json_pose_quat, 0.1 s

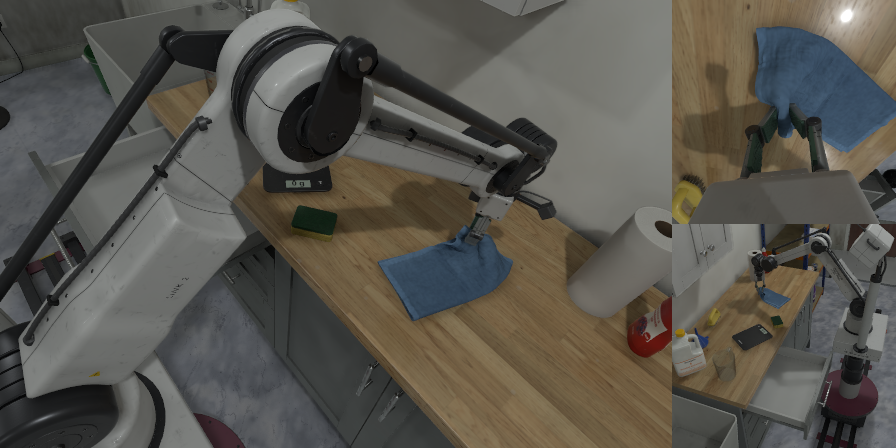R 788 -127 973, -1 0 -100, -90 -43 1, 11. Base. Camera 137 -304 1633, 49 43 -76, 75 -65 11
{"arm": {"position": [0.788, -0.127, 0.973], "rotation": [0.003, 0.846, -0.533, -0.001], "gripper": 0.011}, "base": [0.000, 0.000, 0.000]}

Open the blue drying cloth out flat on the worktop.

{"arm": {"position": [0.805, -0.124, 0.966], "rotation": [-0.001, 0.780, -0.625, 0.001], "gripper": 0.006}}
